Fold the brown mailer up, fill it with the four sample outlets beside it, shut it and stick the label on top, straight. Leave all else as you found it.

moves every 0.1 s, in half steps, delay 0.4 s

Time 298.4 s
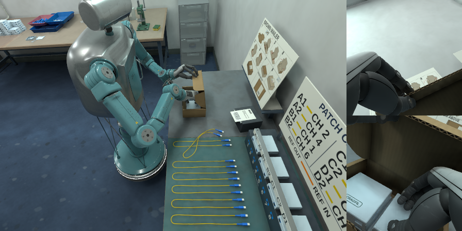C547 R511689454505592538599492507030t515524624i521569625m504569625e453658368 L518656470586522454475597501001t513462624i521448626m502445626e434674556

Lt501512501i500483499m502487499
Lt501508500i499485497m503488498
Li499491497m503492499
Li498496498m503496499
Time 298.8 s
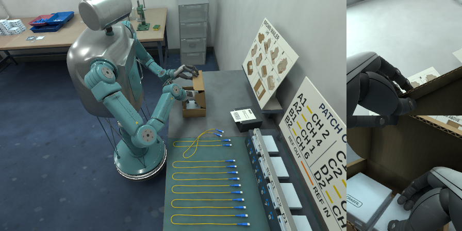C547 R511689454505592538599492507030t515524624i521569625m504569625e453658368 L518656470586523454475597501012t513467624i522441626m500438625e434674556

R494504499 L494500499500498500500i499500500m504499500
R486476499 L471496493501490492500i499503501m501504501
R475452491 L452486487504484489500i500505501m500506501
R463450469498500502500m501499499 L458462484503486492500i500506501m499506501
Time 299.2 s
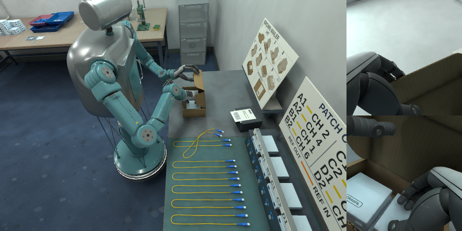C547 R511689454505592538599492507030t515524624i521569625m504569625e453658368 L518657470586523454474597501037t514476624i521423624m503425624e434674556

R459468446494500501500 L477440484502492498500i501505501m499505500
R469482425492502501500e467462433 L499422486502496502500i501504501m499504500
R479492413492502501500m500499500e461450426 L519418487501498506500m499501500
R495494406492500501500 L541434485500500510500
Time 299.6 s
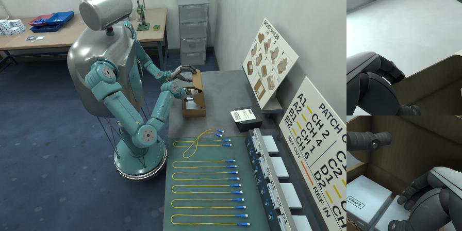C547 R509684453504593538599493507031t515524624i521569625m503571626e454657367 L513655469589520460478598501037t515477624i520424624m505426625e430676553

R513494407491500496500 L560456484500500510500m500499500
R540486424488500486500 L572476487500500510500e569484476
R563480444488502477500 L565488489500500510500e562482485
R579474466487502473500 L538496495
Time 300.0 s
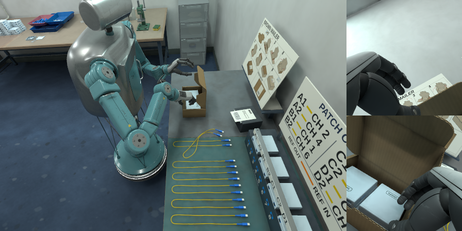C547 R501679435504595532600493506030t515524624i521569625m504570625e444646350 L513639466590523464476597501031t515477624i521429625m504431625e433678543

R587474479487502471500
R590472488489502470500 L500500502
R592474488489502470500
R592474486488502467500 L500500500
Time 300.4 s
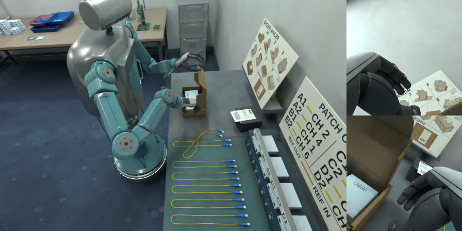C547 R509676421513596525599485507030t515524624i521569625m504569625e441640344 L525634463589529464469595501032t515477624i521430625m504430625e444676540

R592474486488502467500e528508523
R590474488488502467500
R579478490489500472500
R546488494495500483500
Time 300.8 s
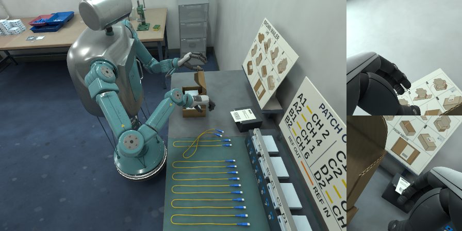C547 R529670417533593517593465508030t515524624i521569625m504569625e447642348 L526634463588530464468595501032t515477624i521430625m504430625e445675539

hold
hold
hold
hold
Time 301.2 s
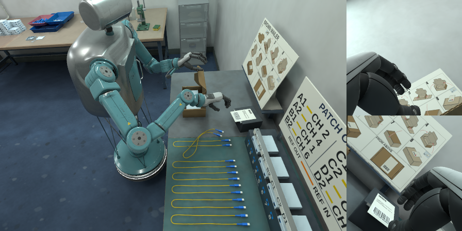C547 R550664414554584508583445512030t515524624i521569625m504569625e453645354 L526634463588530464468595501032t515477624i521430625m504430625e445675539

hold
hold
L500502500
hold
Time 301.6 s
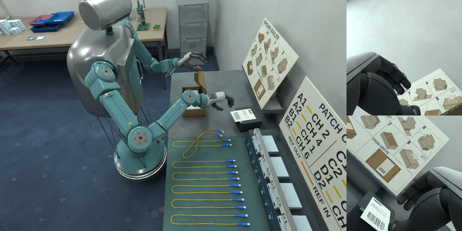C547 R550664414556583508582444511030t515524624i521569625m504569625e453645354 L526634463588530464468595501032t515477624i521430625m504430625e445675539

hold
Rt500502500i500499500m500498500 L492514499
Rt501503500i500498500m500499500 L484530499
Rt501512497i500492498m500496498 L473544501499500504500
Rt500501500i500499500m500499500 L467554502501500508500
Rt501510498i500494499m500496499 L471560501501500516500t500502501e464510508
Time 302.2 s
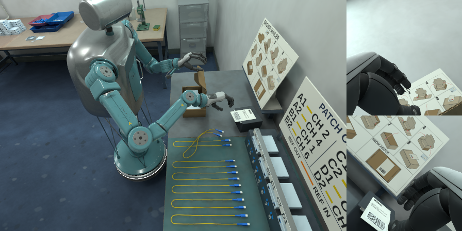C547 R550664414555583508582444511030t515524624i521569625m504569625e453645354 L526635463588530464468595501032t515477624i521430625m504430625e444676539

Rt500497501i500501501m500500501 L482556501500498524500t500503501e481506507
R502500500t500504499i500497499m500499499 L492540501501498531500
Rt499495501i500502500m500500501 L496522499500500535500t500505501
Ri500502501 L498514500501500537500
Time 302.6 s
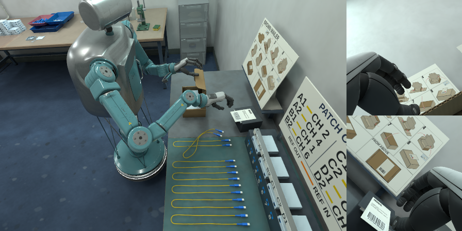C547 R550664414555583508582444511020t515531624i521565625m504566625e453645354 L519646463586535464463593501029t515474624i521430625m504430625e435678540

Ri500502501m500500501 L500516500501500537500t500508501
L502516498501500537500t499509501
R500502500 L502516498501500537500t499510501
L502516498501500537500t499511501e536488482
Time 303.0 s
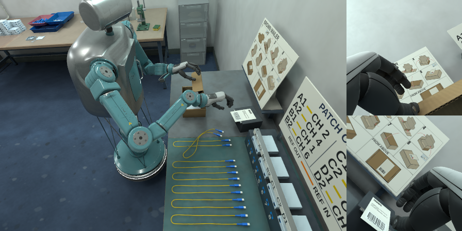C547 R550664414556583508582444511020t515530624i521565625m504565625e453645354 L517652464576555464442581501027t516472624i521430625m504430625e437678540

L504516499501500537500e547482490
L504516499501500537500t499509501e553478497
L504520501501500537500e553476501
L502530500501500539500t499501500m500501500e544476502
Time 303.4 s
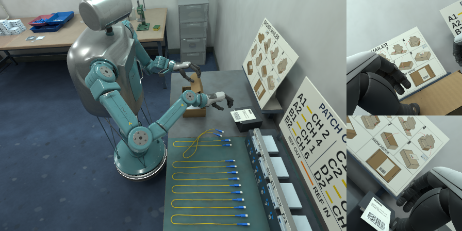C547 R550664414556583508582444511022t515529624i521565625m504565626e453645354 L517655463559573465422563501030t516476624i521430625m504430625e443677536

L500544500503500541500t500491498i500504499m500503500e531484499
L498562500502500543500t501481496i500509498m499504501e518490499
L498562500500500535500t501475494i500512497m500506500e506498501
L481542503501500506500t501480496e479510515
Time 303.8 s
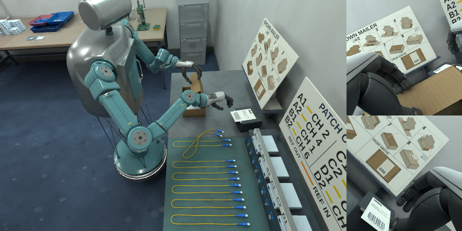C547 R550664414556583508582444511022t515529624i521565625m504565626e453645354 L516656463542584464411545501038t515482625i521430625m505428624e452673535

L471538503500498480500t500487497m500506499e450522532
L471538501500498467500t500492498i499505499m500503500
L473538501500500465500t500497499i499501500m500502500
L475540502500500465500t500499500i499499501m500500501
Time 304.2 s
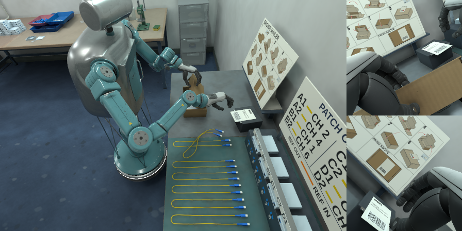C547 R550664414555583508582444511022t515529624i521565625m504565626e453645354 L514666463521591465403523502022t516471623i521435624m504432624e456670535

L477540502499500463500t500501500i500497501
L482542501499500463500t499501500i500497501m499500500
L482542499500500467500t499501500
L486526498501502492500t499501500i500499500m500501499
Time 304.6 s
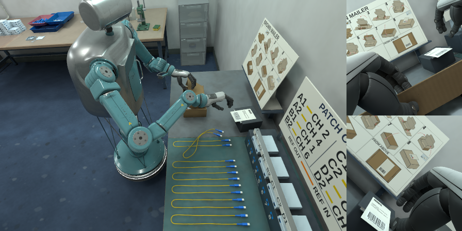C547 R550664414556583508582444511022t515529624i521565625m504565626e453645354 L508673464544583465412547501022t516472623i521436624m505432624e441676544

L492506497501502518500i500499500
L496496497500500533500i500498500
L496498497499500536500t500498500i500499500e531496483
L496498497500500535500t501495500i500502500
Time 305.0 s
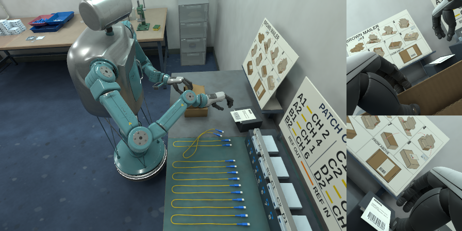C547 R550664414555583508582444511022t515529624i521565625m504565626e453645354 L505680464559573465423563501029t515476624i521433625m504429625e431677547

L498498498500500535500t500501500i500498500m500502500
L500500500501500537500
L500502500501500537500m500502500
L500506500499500536500
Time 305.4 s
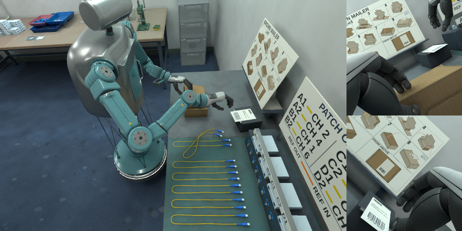C547 R550664414556583508582444511022t515529624i521565625m504565626e453645354 L503680463541584465410544501031t515476624i521431625m504428625e435677545

L500508500500500535500m499503500e534490480
L502514498502500535500m499503500e541486489
L502520500502500533500m500503500e532488490
L502514500500500522500e516494493
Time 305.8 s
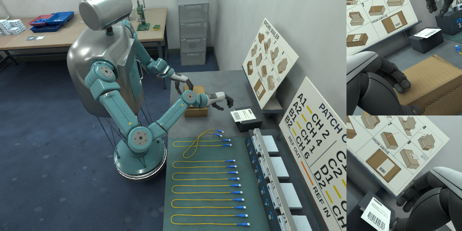C547 R550664414555583508582444511022t515529624i521565625m504565626e453645354 L502681463518592466402520502033t515477624i521430625m504428626e441676540

L500506500
L498504500
hold
R502506500500500498500 L500500500t500504501i500497501m499496500
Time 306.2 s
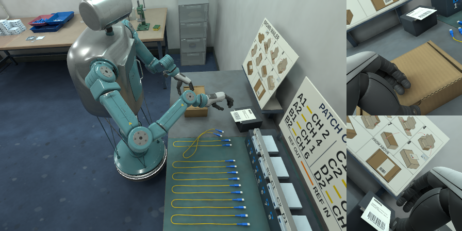C547 R550664414555583508582444511022t515529624i521565625m504565626e453645354 L502684463496594466400496502031t515477624i521429625m504431625e449674537

R506530499502500488500 L502478500500502498500m499495500
R512556500504500478500 L506454503501508496500i500497500m499494500e534482504
R514572501503500472500 L515456507501518494500m500497500e541474522
R516574503503500470500 L524474513504528491500
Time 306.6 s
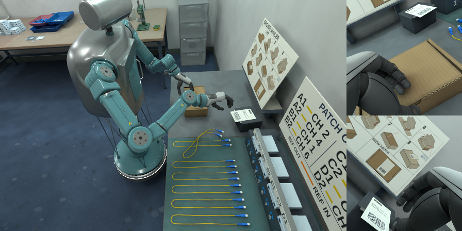C547 R550664414556583508582444511022t515529624i521565625m504565626e453645354 L502684463494594466400494502031t515477624i521429625m504431625e449674536

R520562504502500476500 L528488515504534489500
R526546505502500486500 L528492515504536489500
R532526504501500492500 L528492515504534489500
R534512504e521506528 L528494515504534489500
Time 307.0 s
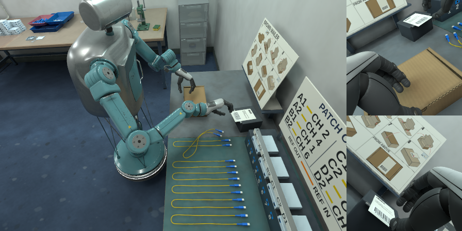C547 R554676414568573510572431510022t515528624i521565625m504565626e448655359 L504676464494594468401497511039t515480625i521426625m504425625e455671538

R536504504 L526494515504536487500
R534504504 L527494517502536486500
R520502504 L527494517502534488500
R506500501 L526494515504534489500
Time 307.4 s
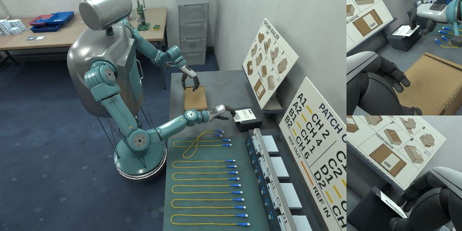C547 R560684415575566511565425509022t515528624i521565625m504565626e444666371 L510675468494596473407505536040t515481625i521426625m504425625e459666545

L526492515504534489500
L526494515504534489500
L527494517504534489500
L526494515504534489500
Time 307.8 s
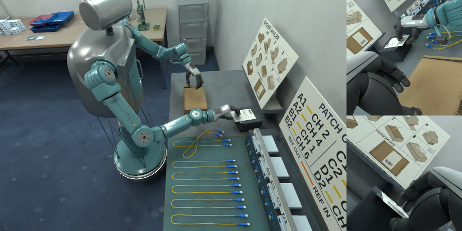C547 R565684416575565511565424509022t515528624i521565625m504565626e449665375 L516673472497597477422512562040t515481625i521426625m504425625e463660553

L526494515504534489500
L526494515504534487500
L528492515504536487500
L526494515504534489500
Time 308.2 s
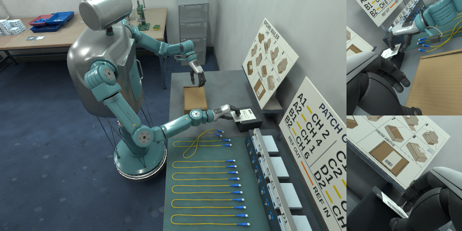C547 R565684416575565511565424509022t515528624i521565625m504565626e449665375 L521672475500598480439515578040t515481625i521426625m504425625e466655556

L515496509503520492500
hold
R500500500 L500500500500500500500
hold
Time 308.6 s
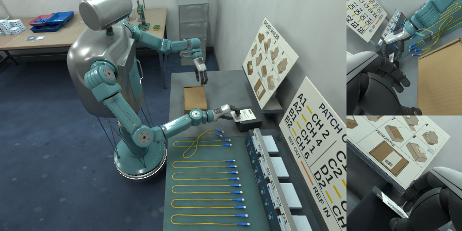C547 R565684416575565511565424509022t515528624i521565625m504565626e449665375 L528670478504598483466517592040t515481625i521426625m504425625e471649556

Rt500503500i500497500m500497500
Rt500505500i500495500m500494500
Ri500495500
Rt500504500i500495500m500494500
Rt500504500i500495500m500494500
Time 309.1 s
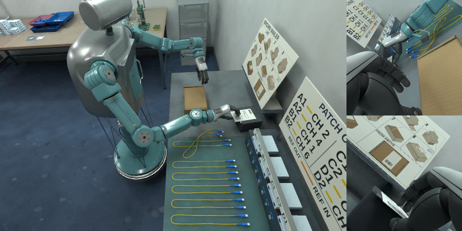C547 R565684416575565511565424509022t515528624i521565625m504565626e449665375 L528670479505599484468517593040t515481625i521426625m504425625e471649556

Ri500495500m500494500
Rt500504500i500494500m500499499
Rt500505500i500494500
Rt500502499i500499499m500497498
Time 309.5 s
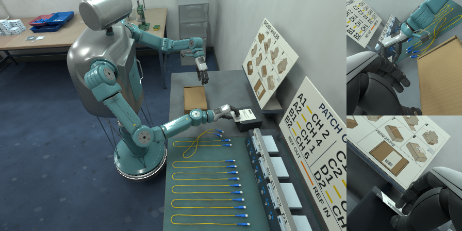C547 R565684416575565511565424509011t515533624i521560625m504559626e449665375 L528670479505599484468517593040t515481625i521426625m504425625e471649556

Rt501504498i500497498m500496499
R502502500
Ri500498499
hold
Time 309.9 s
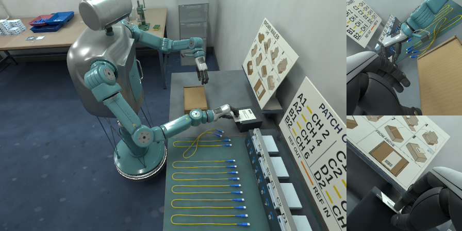C547 R565684416575565511565424509006t515535625i521555626m504557625e449665375 L528670479505599484468517593040t515481625i521426625m504425625e471649556

hold
R496484499
R488460498
R476436496
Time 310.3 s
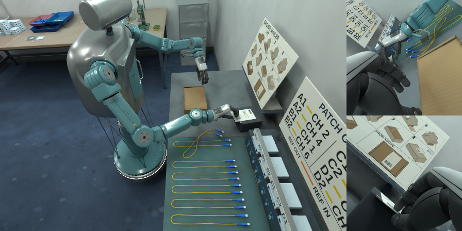C547 R565684416575565511564424509004t515535624i521554625m504555625e449665375 L528670479505599484468517593040t515481625i521426625m504425625e471649556

R462422495t500501500
R456418498e495458440
R448422507500500500500e493464450
R437442531500504498500e487490479
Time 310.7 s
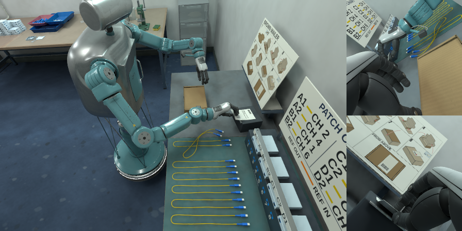C547 R563676415575565511565424509000t516538623i521553625m504553625e449662369 L528670479505599484468517593040t515481625i521426625m504425625e471649556

R427468558499506496500e484520511
R421486575499508494500e483540536
R423494578501510494500
R425496580501510494500
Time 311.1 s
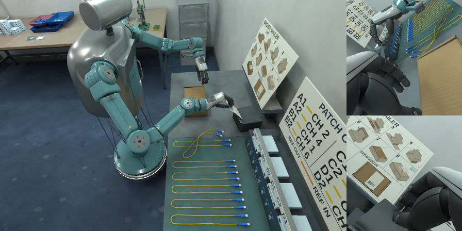C547 R551661417575565510564424508000t515539623i521553625m504553625e447655359 L528670478505599484468517593040t515481625i521426625m504425625e471649556

R425496580501508494500
R422498581501508496500e483546572
R423498579499510496500e482542578
R425498580499510494500e479540584
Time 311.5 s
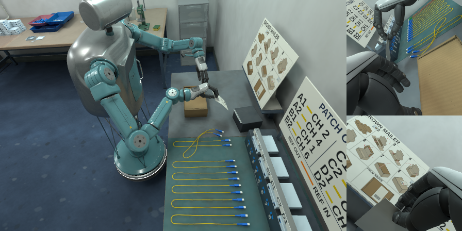C547 R535658434579562505562421504000t515539623i521553625m504553625e444665369 L528670479505599484468517593040t515481625i521426625m504425625e471649556

R430496575501508494500e475532581
R455498547
R483500517
hold
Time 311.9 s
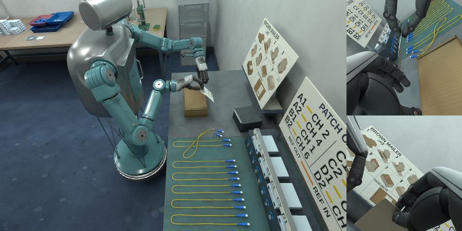C547 R519658451581559500559419500000t515539623i521553625m504553625e439674386 L528670479505599484468517593040t515481625i521426625m504425625e471649556

R502500500500500500500 L500500500
R502504500
R508522499
R513540498
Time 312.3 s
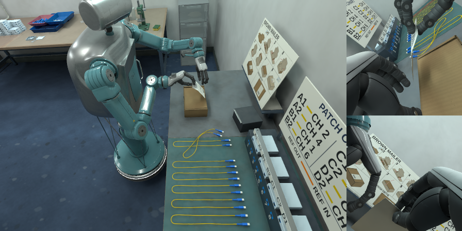C547 R513657457582557499557418499000t515539623i521553625m504553625e437677392 L528670479505599484468517593040t515481625i521426625m504425625e471649556

R511544498
R502536498
R490530498
R480526500e488502490
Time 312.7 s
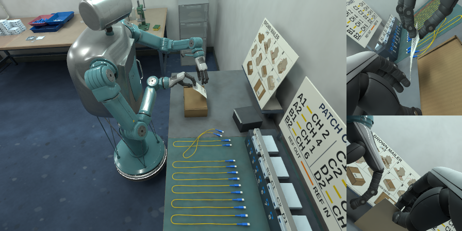C547 R514660457582557498557418499000t515539623i521553625m504553625e437677392 L528670479505599484468517593040t515481625i521426625m504425625e471649556

R475526502
R476530500
R476536500
R478538500
